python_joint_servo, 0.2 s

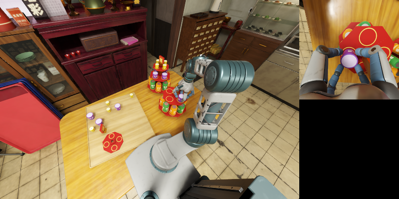R joints 95 -60 7 117 0 57 4, 315 -347 957, 0 0 -100, 79 -62 0, 56, tips 0 -37 157, 37 0 157, 0 38 157, -38 0 157. Torso joints 579. Base. Camera 5 124 1545, 54 -32 -78, -51 -86 0
arm.servo_j([1.654, -1.055, 0.119, 2.039, -0.006, 0.986, 0.072])
arm.gripper.move(0.056)
arm.move_thumb(0.000, -0.037, 0.157)
arm.move_index(0.037, 0.000, 0.157)
arm.move_middle(0.000, 0.038, 0.157)
arm.move_ring(-0.038, 0.000, 0.157)
torso.move(0.579)
base.move(0.000, 0.000, 0.000)

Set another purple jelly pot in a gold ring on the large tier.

arm.gripper.move(0.061)
arm.move_thumb(0.000, -0.040, 0.157)
arm.move_index(0.041, 0.000, 0.157)
arm.move_middle(0.000, 0.041, 0.157)
arm.move_ring(-0.040, 0.000, 0.157)
